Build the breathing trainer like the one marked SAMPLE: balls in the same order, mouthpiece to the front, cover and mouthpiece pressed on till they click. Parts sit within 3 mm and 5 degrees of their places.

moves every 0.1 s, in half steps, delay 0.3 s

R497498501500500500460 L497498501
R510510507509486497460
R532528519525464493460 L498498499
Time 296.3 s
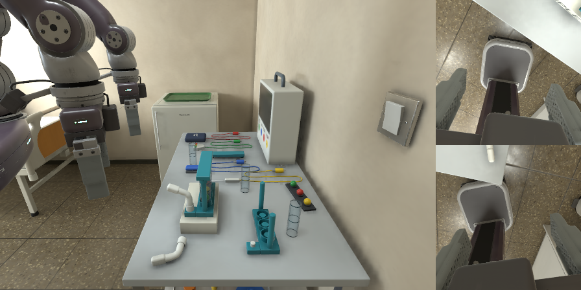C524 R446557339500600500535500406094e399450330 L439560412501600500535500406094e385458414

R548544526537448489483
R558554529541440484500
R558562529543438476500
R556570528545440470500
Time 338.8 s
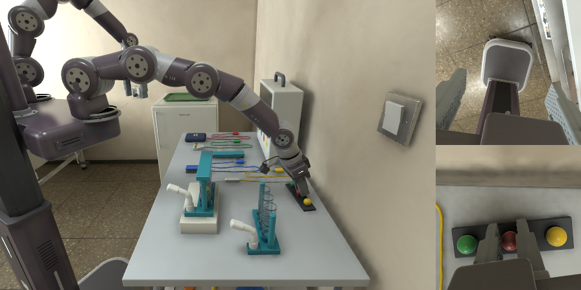C524 R569617416540591507517500401021e488526414 L409560526501600500584500446094e364458495

R443420456497500522500
R421442437496500524500
R409458429496500526500
R406464426496502526500
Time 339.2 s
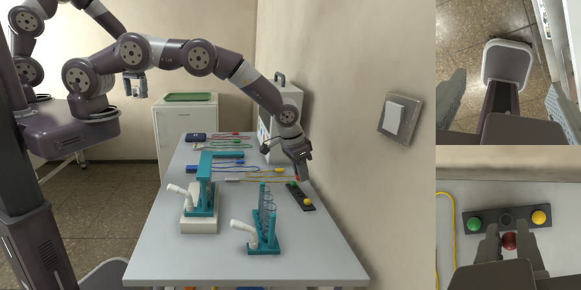C524 R565600412532595505517500401021e487512414 L409560526500600500584500446094e364458495

R406464426496502526500
R409468431496500526500
R427486445497500522500
R448506460496500518500
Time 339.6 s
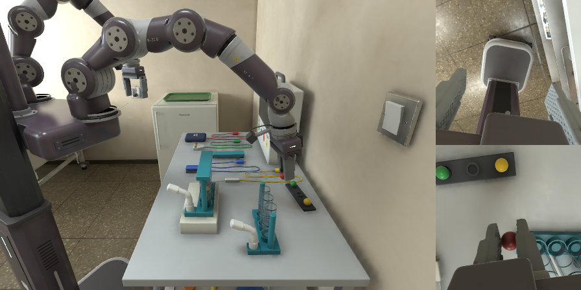C524 R546592397515599502516500401021e482497407 L409560526500600500584500446094e364458495

R471510478
R490504493499502504500
R496498499
hold
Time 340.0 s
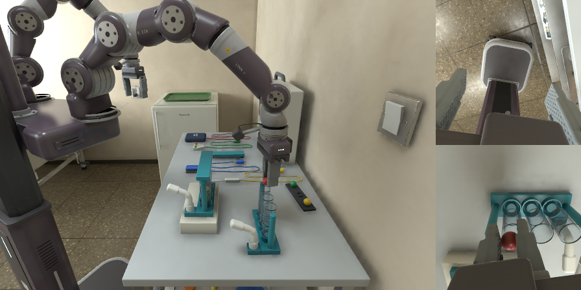C524 R533590386501600500516500401021e478492401 L409560526501600500584500446094e364458495

hold
R496504501
R496510501
R496512501
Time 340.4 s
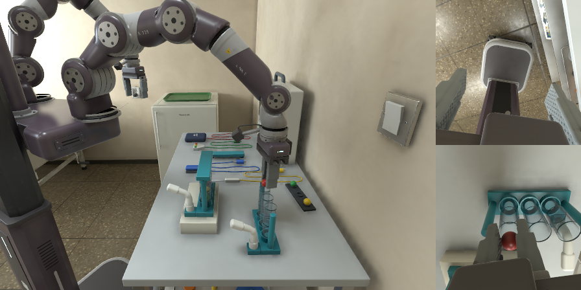C524 R532591386500600500515500401021e478492400 L409560526501600500584500446094e364458495

R498508499500500500511
R498502499
hold
R496498499
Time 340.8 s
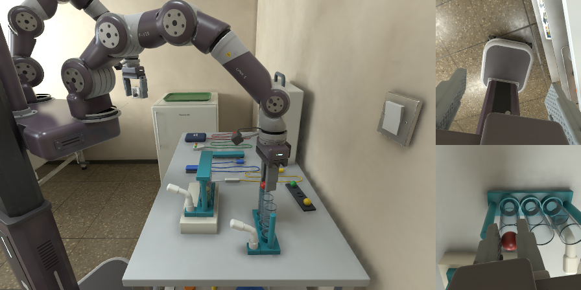C524 R532593386500600500516500401021e479494400 L409560526501600500584500446094e364458495

hold
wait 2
R497490501
R499482502501500498509
R515482507501502492500
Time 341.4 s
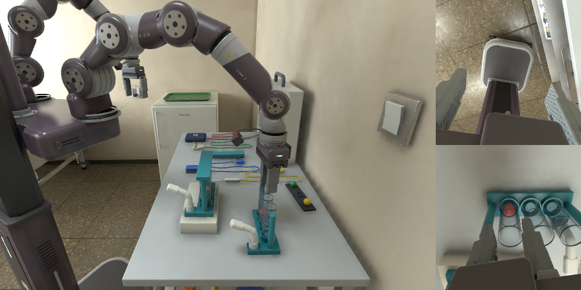C524 R532593386500600500516500401032e479494400 L409560526501600500584500446094e364458495

R537492514500506485500
R571520529501510477500
R599548540502512469500
R611562546501512465500
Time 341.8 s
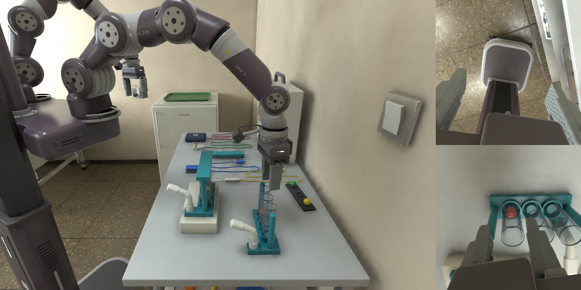C524 R535591387504600500514499401041e478493401 L409560526501600500584500446094e364458495

R611562546501512463500
R596554541503512465500
R576540533503510472500
R542520520504506482500
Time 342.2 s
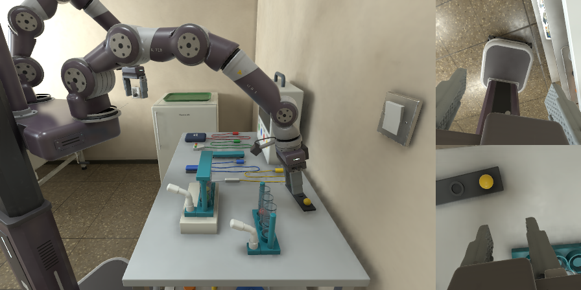C524 R556601396525597500505498400041e484505405 L409560526501600500584500446094e364458495

R513504506
hold
hold
R500522500
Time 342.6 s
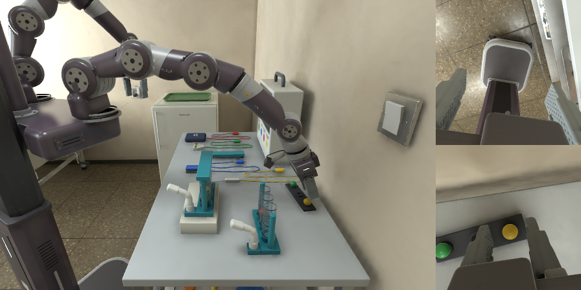C524 R570609402540592500499500400041e488520409 L409560526501600500584500446094e364458495

R502544501498498499500
R502542501
R498524499
R496508499
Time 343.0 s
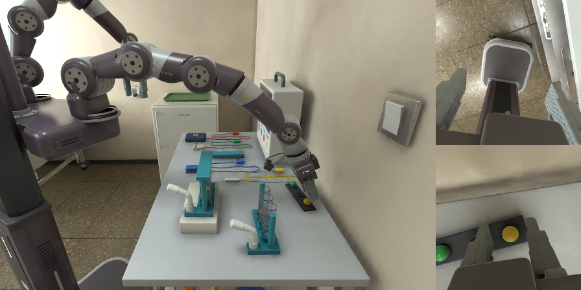C524 R570611402540591500499500400041e488522409 L409560526501600500584500446094e364458495

R496500501
hold
R498496499501500498477
R498498499
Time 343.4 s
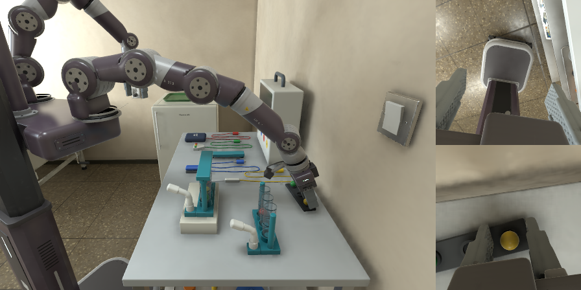C524 R571618402541591500500500400041e488529409 L409560526501600500584500446094e364458495

hold
hold
hold
hold
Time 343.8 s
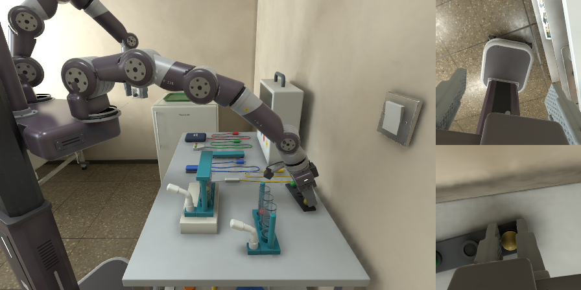C524 R571618402541591500500500400021e488529409 L409560526501600500584500446094e364458495

R496468499499500502500
R494434498
R489406494499498504500
R476396488500496506500
R449406469501492511500
R422430448500490515500
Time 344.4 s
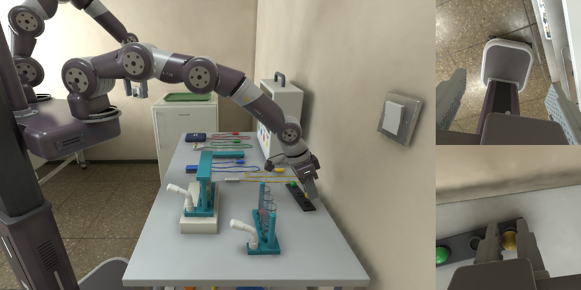C524 R570609402540591500500499400021e488522409 L409560526500600500584500446094e364458495

R406454439500490515500
R399468434500492515500
R395476433500492515500
R399482436500490515500
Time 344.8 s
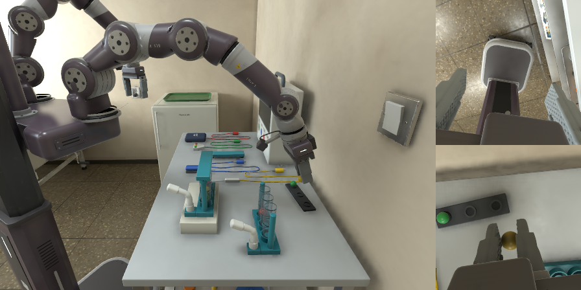C524 R559592394534594501506499400021e483502405 L409560526500600500584500446094e364458495

R418498448500490515500
R442512465501494511500
R468514481500498506500
hold
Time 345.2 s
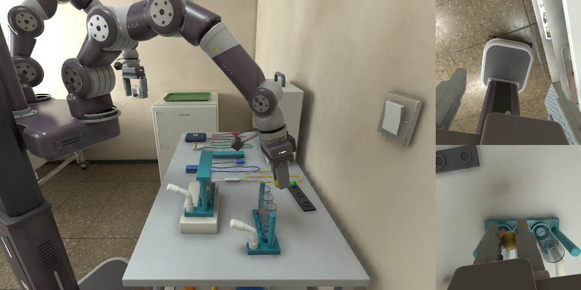C524 R538587380525597503513499401021e474489397 L409560526500600500584500446094e364458495

hold
hold
R496504499
R494510498
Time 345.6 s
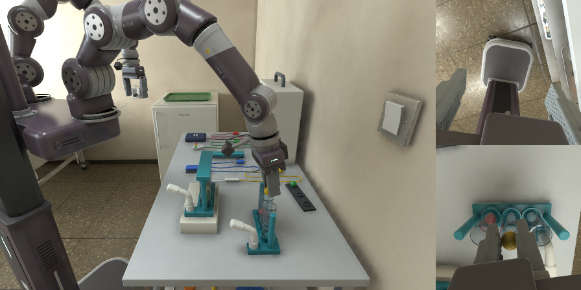C524 R533590376521598503515500401021e472488394 L409560526500600500584500446094e364458495

R496510499
R498508499500500500511
R497504501
hold
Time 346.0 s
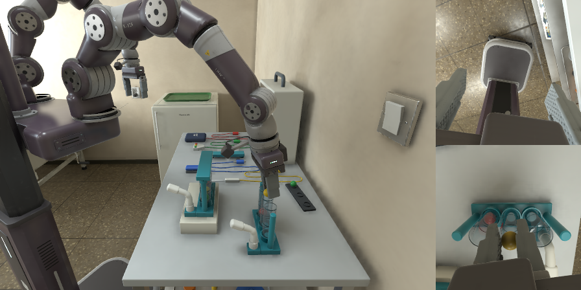C524 R532591376521598503515500401021e472489394 L409560526501600500584500446094e364458495

hold
hold
hold
R498478499
R498460499
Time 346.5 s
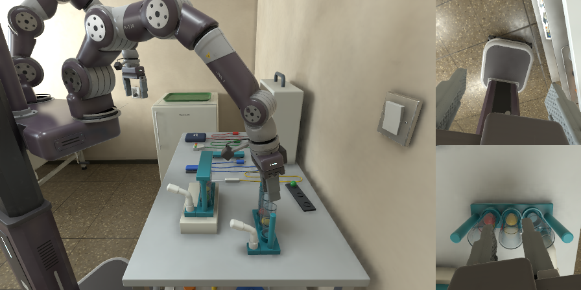C524 R532593376521598503515500401032e473490394 L409560526501600500584500446094e364458495

R499458502501498498500
R506468513501498496509
R530494545501500492500
R556522581501500490500
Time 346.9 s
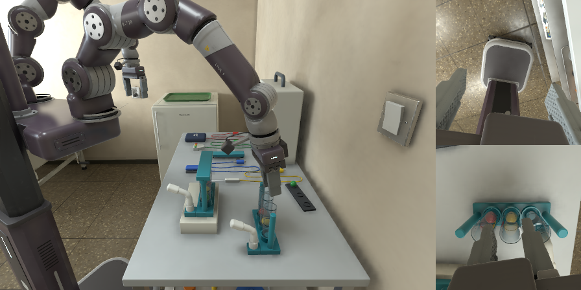C524 R532587376521598503515500401032e471487394 L409560526500600500584500446094e364458495

R567542599501500490500
R568548602502500488500
R566550601502498488500
R565550599502498488500
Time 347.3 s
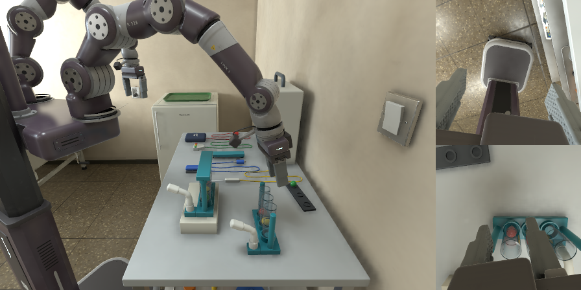C524 R541589389526596504516500401041e473488399 L409560526501600500584500446094e364458495

R565550599504498487500
R565548599504500487500
R556542587502500488500
R545534569501498490500
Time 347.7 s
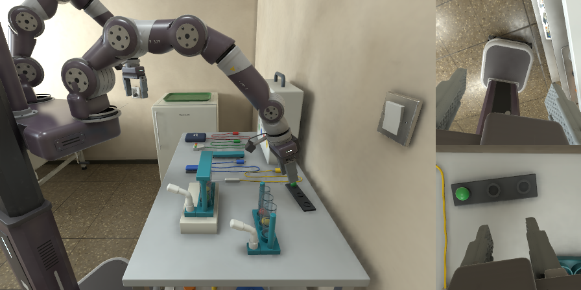C524 R556600410533594505517500401041e482500411 L409560526501600500584500446094e364458495

R525518540
hold
R497496501
hold
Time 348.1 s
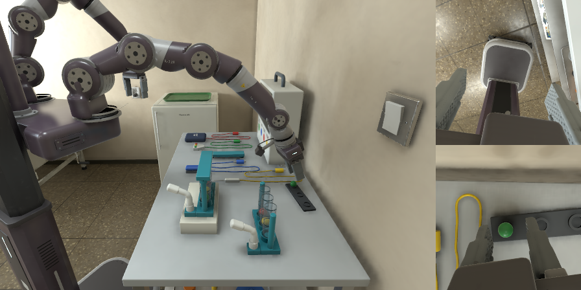C524 R567609427539592507517500402041e487515421 L409560526501600500584500446094e364458494

R498502499
R499524502
R499542502
R497540501
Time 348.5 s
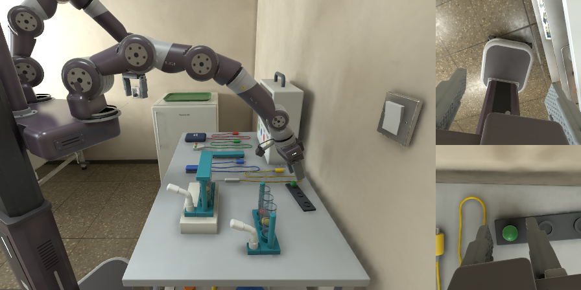C524 R567609428540591507517500402041e488516422 L409560526501600500584500446094e364458494

R498524499
R498508499
hold
hold
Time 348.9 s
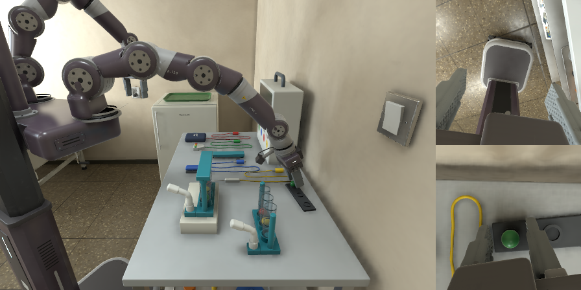C524 R568617428540591507517500402041e488523422 L409560526500600500584500446094e364458495

R496498499500500500477
hold
hold
hold
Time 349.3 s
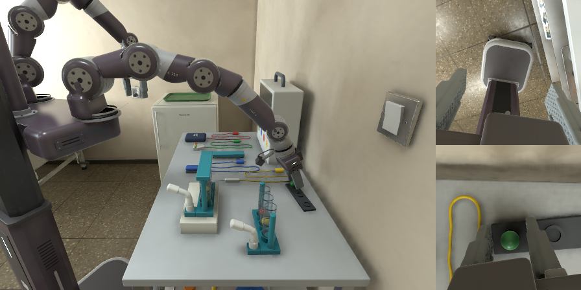C524 R568618428540591507517500402040e488524422 L409560526501600500584500446094e364458494

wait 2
R497480501
R496462499
R492460493
R485466481499502502500
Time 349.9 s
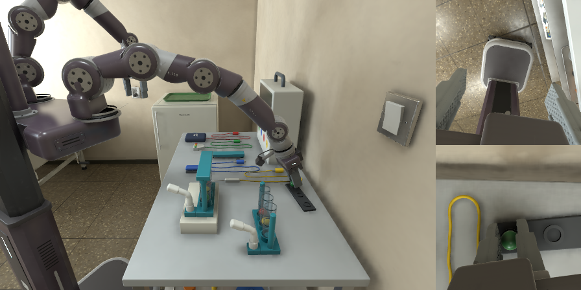C524 R568617428540591507517500402021e488524422 L409560526501600500584500446094e364458495

R469458446500502506500
R448450414499500508500
R438446398499500510500
R435446395499500510500e477430442 Le502502501
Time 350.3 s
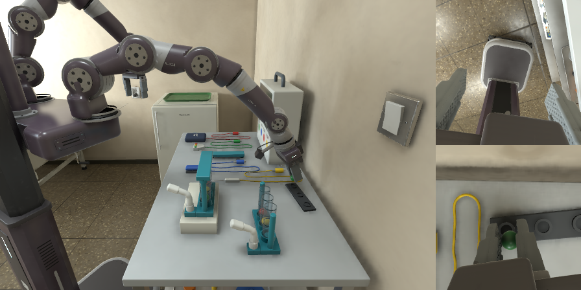C524 R566610425539592506517500401021e488517421 L409560526500600500584500446094e364458495

R437448396499500510500
R437448396499500510500
R436448398499502510500
R436448398497502510500
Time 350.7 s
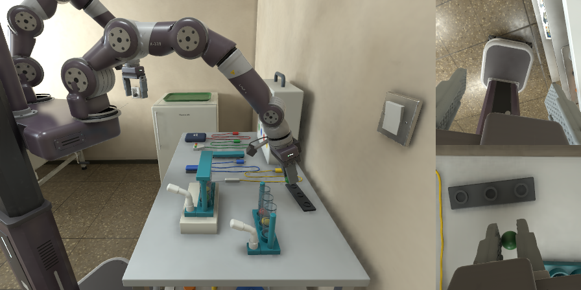C524 R553599403533594506517500401021e483501409 L409560526500600500584500446094e364458494

R435450393496500511500
R440460399498500512500
R455498425499500510500
R472532455498502508500
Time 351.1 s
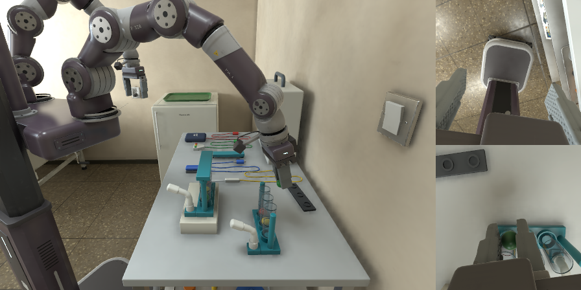C524 R540588381527596505516500401021e475490397 L409560526500600500584500446094e364459495

R485532481
hold
hold
hold
